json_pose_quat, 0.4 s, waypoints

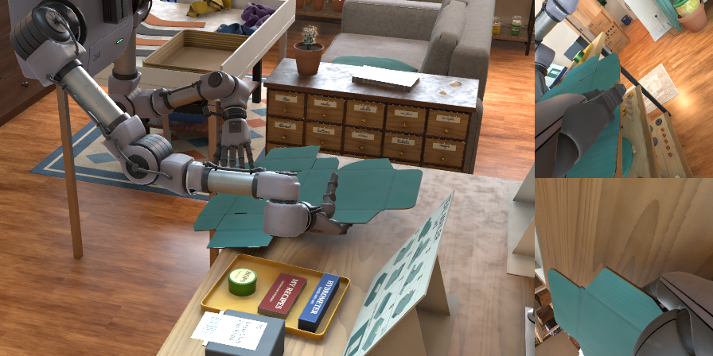R 694 -119 928, 19 95 26, 37 17 -91, 96, tips 15 -12 123, 26 106 124, 5 106 125, -16 106 122, -40 102 103. L 346 160 807, 16 -11 -98, -23 96 -14, 29, tips 56 -104 74, 30 -143 97, 5 -153 103, -20 -145 97, -44 -120 88. Base. Camera 934 -1672 1781, -23 86 -46, 96 27 2
{"right": {"position": [0.694, -0.119, 0.928], "rotation": [0.765, -0.607, -0.040, -0.210], "gripper": 0.096, "thumb": [0.015, -0.012, 0.123], "index": [0.026, 0.106, 0.124], "middle": [0.005, 0.106, 0.125], "ring": [-0.016, 0.106, 0.122], "little": [-0.040, 0.102, 0.103]}, "left": {"position": [0.346, 0.160, 0.807], "rotation": [0.074, -0.120, 0.988, -0.063], "gripper": 0.029, "thumb": [0.056, -0.104, 0.074], "index": [0.030, -0.143, 0.097], "middle": [0.005, -0.153, 0.103], "ring": [-0.020, -0.145, 0.097], "little": [-0.044, -0.120, 0.088]}, "base": [0.000, 0.000, 0.000]}

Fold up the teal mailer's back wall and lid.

{"right": {"position": [0.694, -0.119, 0.930], "index": [0.026, 0.105, 0.124]}, "left": {"position": [0.405, 0.127, 0.834], "rotation": [0.046, -0.191, 0.972, -0.125], "thumb": [0.057, -0.104, 0.075], "middle": [0.005, -0.153, 0.102], "ring": [-0.020, -0.145, 0.098], "little": [-0.044, -0.122, 0.085]}}
